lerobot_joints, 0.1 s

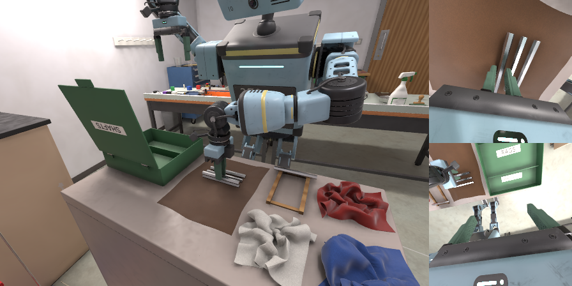R joints 19 134 39 119 141 -89 47, 338 -268 396, 0 0 -100, 0 -100 0, 110. L joints 106 7 -96 88 81 -82 -9, 462 -32 36, 0 0 -100, -100 1 0, 19. Torso joints 416. Base. Camera 946 226 420, -78 -44 -44, -47 88 -5
{"right_j1.pos": 18.8, "right_j2.pos": 133.8, "right_j3.pos": 38.6, "right_j4.pos": 119.0, "right_j5.pos": 140.6, "right_j6.pos": -88.6, "right_j7.pos": 46.6, "right_grip.pos": 100, "left_j1.pos": 106.1, "left_j2.pos": 7.3, "left_j3.pos": -96.3, "left_j4.pos": 88.0, "left_j5.pos": 80.7, "left_j6.pos": -82.1, "left_j7.pos": -8.9, "left_grip.pos": 17, "t1.pos": 416.3, "forward.pos": 0.0, "left.pos": 0.0, "turn_left.pos": 0.0}

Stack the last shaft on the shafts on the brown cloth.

{"right_j1.pos": 18.8, "right_j2.pos": 133.9, "right_j3.pos": 38.6, "right_j4.pos": 119.0, "right_j5.pos": 140.6, "right_j6.pos": -88.6, "right_j7.pos": 46.6, "right_grip.pos": 100, "left_j1.pos": 107.2, "left_j2.pos": 8.9, "left_j3.pos": -95.3, "left_j4.pos": 90.8, "left_j5.pos": 81.5, "left_j6.pos": -83.5, "left_j7.pos": -8.0, "left_grip.pos": 17, "t1.pos": 416.3, "forward.pos": 0.0, "left.pos": 0.0, "turn_left.pos": 0.0}
